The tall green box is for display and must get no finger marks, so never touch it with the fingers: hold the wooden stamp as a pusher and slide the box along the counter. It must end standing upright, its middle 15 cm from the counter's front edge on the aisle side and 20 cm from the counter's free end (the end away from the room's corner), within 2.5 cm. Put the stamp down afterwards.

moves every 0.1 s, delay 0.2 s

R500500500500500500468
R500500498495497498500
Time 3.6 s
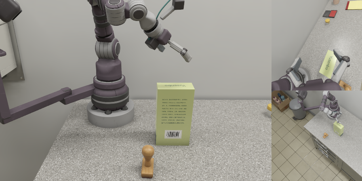C524 R526546415556569545559505419092e473506423

R499501493488493495500
R498502486477486492500
R497503478467479489500
R497504471459473488500
R496505467455469489500
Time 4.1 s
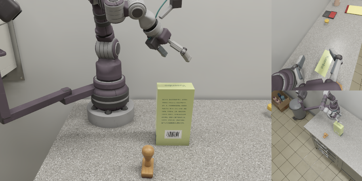C524 R526547412557572540566489426070e474506424

R495506466454467491500
R494506466455465493500
R494507467457464496500
R493509469458463499500
R493510471460463501500
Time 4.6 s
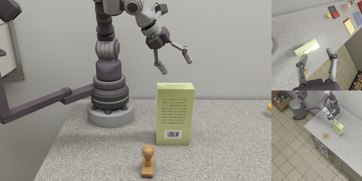C524 R524549399555581518583448480060e476505427

R492511473461462503500
R492513474463461505500
R491514476463460507500
R491515478465458509500
R490516479465457510500
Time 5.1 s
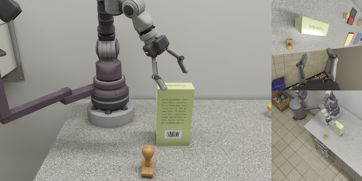C524 R522554388550587499575457550060e478505428

R490518481467456512500
R489520483467456514500
R489522486468454515500
R489523487469453517500
R488525489470452519500
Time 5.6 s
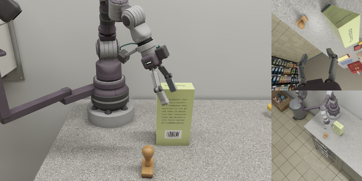C524 R518561380542589485533501595060e480505428

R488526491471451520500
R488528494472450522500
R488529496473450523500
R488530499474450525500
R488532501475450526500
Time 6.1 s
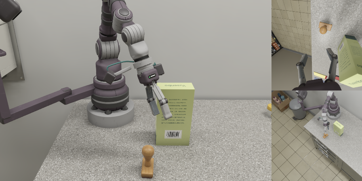C524 R513571376533590473463539584060e482505427

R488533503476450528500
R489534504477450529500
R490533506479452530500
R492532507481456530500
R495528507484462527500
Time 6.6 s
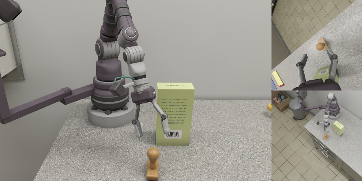C524 R509584376523589461409534524060e486507425

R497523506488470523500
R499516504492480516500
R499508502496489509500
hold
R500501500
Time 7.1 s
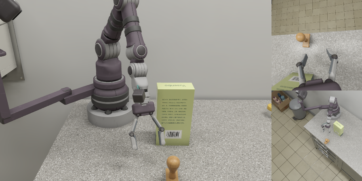C524 R507594378514587452403502476060e493511422

hold
hold
R512499493507503495496
R523499486513506490500
R533503479515508492500
R535510476511507498500
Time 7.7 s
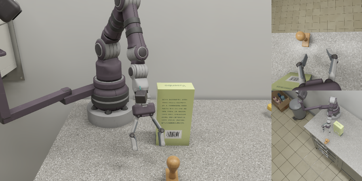C524 R507595378514587453403501475060e493511421

R529518478504505506500
R520525482498502510500
R511526488496500509500
R505524492497500506500
R501519494
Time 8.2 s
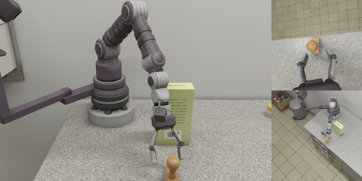C524 R519599370511592464401505484056e499520415

R500515496499500501460
R500509498500500500460
R500505499500500500460
R500502500500500500460
R500500500500500500460
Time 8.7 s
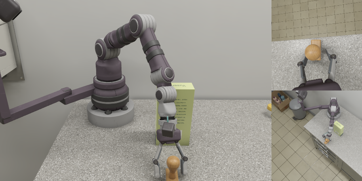C524 R521607367506592461401500483053e503527413

R500500500500500500462
hold
hold
hold
hold
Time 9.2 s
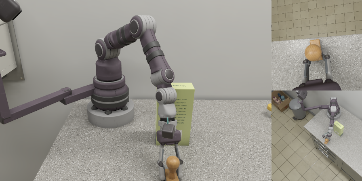C524 R521608367506592461401500484030e503527412

R510493499
R520486499501500501500
R534477499501501502500
R544472501501503503500
R552470507500506503500
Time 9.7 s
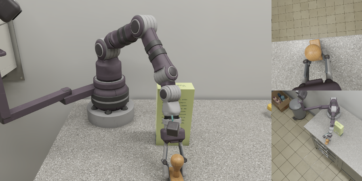C524 R524605367505592462401499484030e504527413

R556471515500508503500
R555477527498511502500
R552484538497513502500
R545494550495516501500
R538502559494517500500
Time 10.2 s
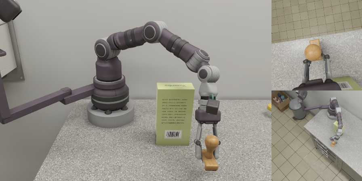C524 R544594372498592461400495493030e512532419

R528510567493518500500
R519516571491519500500e516529545
R507520569490519500500e511528544
R498522564490519499500
R489521552491516499500
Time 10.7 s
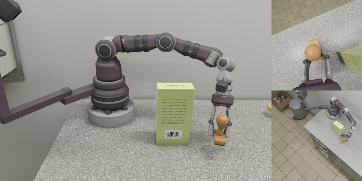C524 R557596397486588454402494518030e522542435

R484518540492514500500
R482514526493511500500
R483511516495508500500
R487507509497505500500
hold
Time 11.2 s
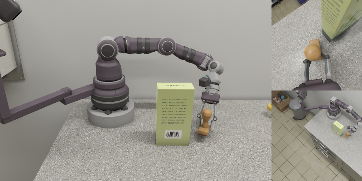C524 R553604415477582447408499539030e523549449

hold
hold
hold
R495500501500501500500
R490500502
R486500504500502501500
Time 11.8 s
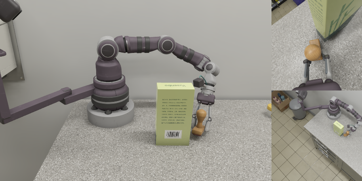C524 R550605417476581447409500541030e523548450

R484500506500502501500
R482499507500504501500
R479499507500506500500
R477500508500508500500
R475500509500509500500
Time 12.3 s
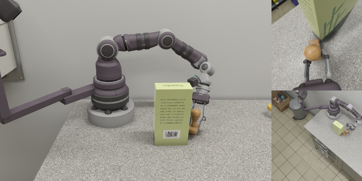C524 R545605418474581447410500544029e523542449

R476500510500509501500e498489489
R478499510500509501500
R481500509500508501500
R484500508500507500500
R489500505
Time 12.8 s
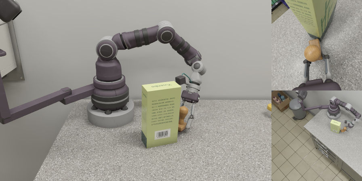C524 R536605422468581450415499553029e522537445

R494500503
hold
hold
hold
R504498499501506498500
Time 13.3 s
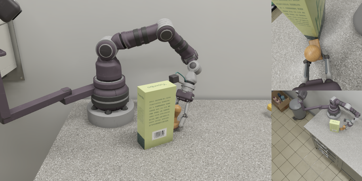C524 R532605424465581452419500559029e521535444

R509496499502514497500
R514496497503525494500
R516498494504533493500
R514502490503534495500
R511505487501528499500
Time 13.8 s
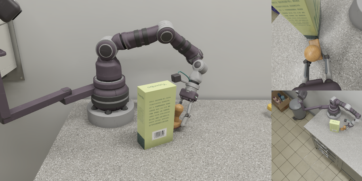C524 R535604423461583461430501572029e522536443

R505506486499516503500
R499505486499505505500
R492503487499500504500
R487502489
R484500490499499501500
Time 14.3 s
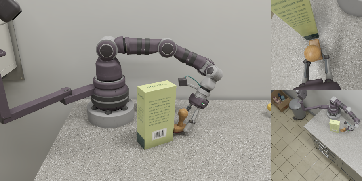C524 R537606418451583474454500589029e524549444

R481499491500498501500
R479499489
R476499486500499501500e492475475
R474500482500502501500
R472500478500505500500
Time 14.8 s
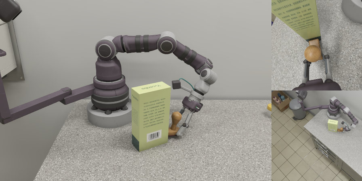C524 R530606414450582473452499588029e523543438

R472500474500509500500
R472500472500513500500
R473500471499517500500
R475500472499519500500
R478500475499518500500
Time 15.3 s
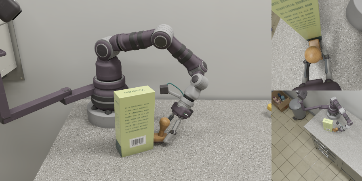C524 R520606404447582479461499592029e518537427

R482500479500516500500
R485500483500514500500
R488500487500511500500
R492500492
hold
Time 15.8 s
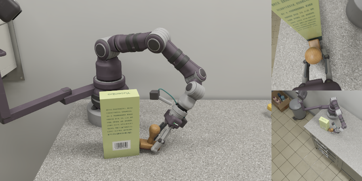C524 R512606395444582491484499599029e514538419

hold
hold
hold
R510499501500500498500
R520499502501501494500
R526500502502501485500
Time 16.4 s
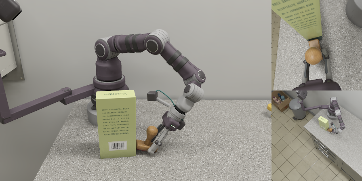C524 R510606394443582494488500599029e514538418

R526502502503500477500
R522503502502500476500
R518504502501500480500
R512503501501500488500
hold
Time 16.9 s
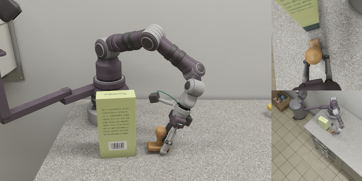C524 R519607395463593496488499599029e510535415

hold
R500500500500500499500
hold
hold
hold
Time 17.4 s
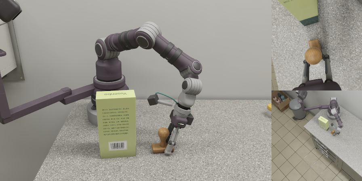C524 R522607395471596497488500599029e507533412

R500500500500500500527
hold
hold
hold
hold
hold
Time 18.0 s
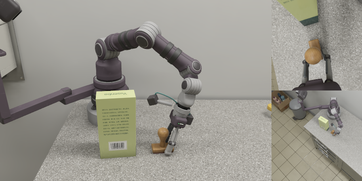C524 R521607395471596497488500599036e507533412

hold
hold
R502494500
R504483501
R511468501500500500524
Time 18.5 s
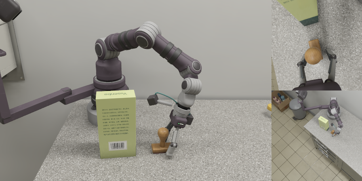C524 R521607395471596497488500599056e507533412

R519454501500500501500
R527448502
R531449503
R531457504500500499500
R528466504
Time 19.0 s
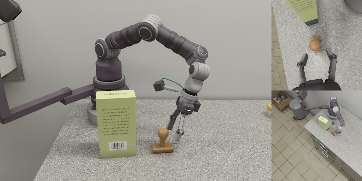C524 R526595395470595497489500599059e510528418

R521477503
R512486502
hold
hold
hold
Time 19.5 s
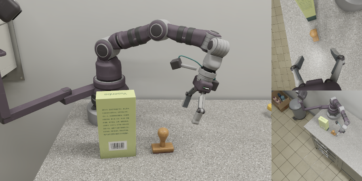C524 R536582396470595497489500599080e516532426

hold
hold
hold
hold
hold
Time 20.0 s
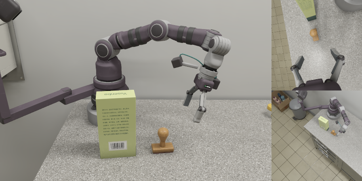C524 R536581396470595497489500599080e517532426

hold
hold
hold
hold
hold
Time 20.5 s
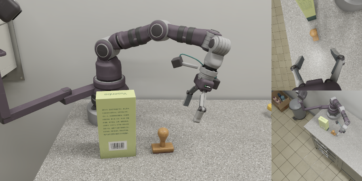C524 R536581396470595497489500599080e517532426

done
